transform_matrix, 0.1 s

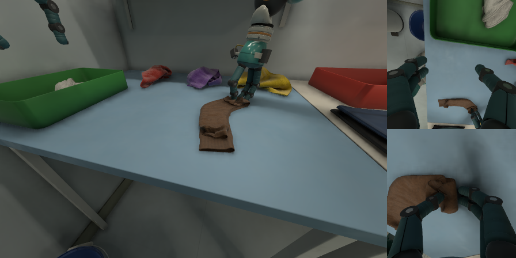R 504 -304 19, -4 16 -99, 21 -96 -16, 26, tips 0 -22 145, 12 21 146, -12 21 146. L 560 152 176, 1 0 -100, 87 -50 1, 90, tips 0 54 145, 12 -53 147, -12 -53 147. Base. Head -20 35. Camera 182 -30 175, 77 -28 -58, -34 -94 0
right matrix: 0.977 0.211 -0.038 0.504 0.214 -0.964 0.161 -0.304 -0.003 -0.165 -0.986 0.019; gripper: 0.026; thumb: 0.000 -0.022 0.145; index: 0.012 0.021 0.146; middle: -0.012 0.021 0.146
left matrix: 0.496 0.868 0.011 0.560 0.868 -0.496 0.002 0.152 0.007 0.008 -1.000 0.176; gripper: 0.090; thumb: 0.000 0.054 0.145; index: 0.012 -0.053 0.147; middle: -0.012 -0.053 0.147
base: 0.000 0.000 0.000
head: -0.349 0.619

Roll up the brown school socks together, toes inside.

right matrix: 0.977 0.211 -0.035 0.503 0.214 -0.962 0.169 -0.300 0.002 -0.172 -0.985 0.018; gripper: 0.017; thumb: 0.000 -0.017 0.145; index: 0.012 0.017 0.146; middle: -0.012 0.017 0.146
left matrix: 0.496 0.868 0.010 0.560 0.868 -0.496 0.002 0.152 0.007 0.008 -1.000 0.175
